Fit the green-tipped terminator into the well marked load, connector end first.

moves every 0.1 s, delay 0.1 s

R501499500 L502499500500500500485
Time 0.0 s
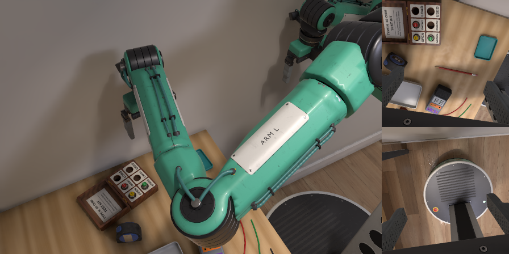C552 R584711467501600500584499555110e657691512 L474700407501600500584500555110e506651321

L500503499
L498509497500500500472
L496518496
L493527495500500501486
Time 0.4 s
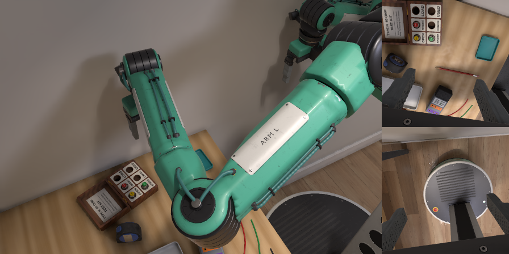C552 R584711467501600500584499555110e657691512 L473705407501600499584499555081e507652321

L491537493
L490543493500500500486
L489547493
L490549493501500501485
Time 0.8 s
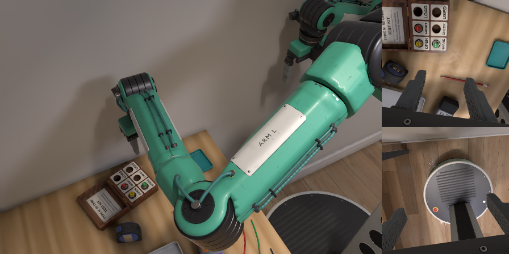C552 R584711467501600500584499555110e657691512 L468721404501600499584500555053e508654321

L492549494
L494549494500500501496
L495545496
L497539498
